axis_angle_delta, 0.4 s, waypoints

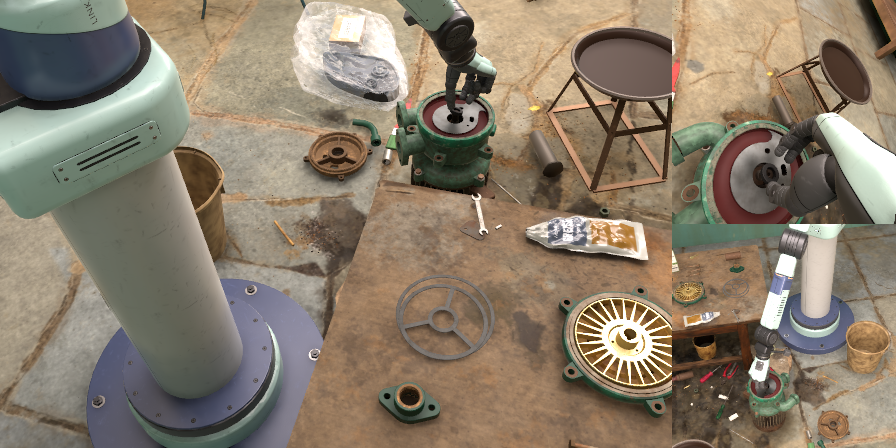R 690 75 339, -16 -2 -99, 98 11 -16, 30, tips 15 24 124, 24 69 125, 6 69 125, -10 40 66, -22 39 60. Camera -54 -648 1187, 32 55 -77, 82 -57 -6

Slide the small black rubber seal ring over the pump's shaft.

position: -0.2 0.0 -1.3; rotation: -0.14 0.99 0.00 4.8; gripper: 3.0; thumb: 0.0 0.0 -0.1; index: 0.1 0.0 0.0; middle: 0.0 0.0 0.0; ring: 0.0 0.0 0.0; little: 0.0 0.0 0.0
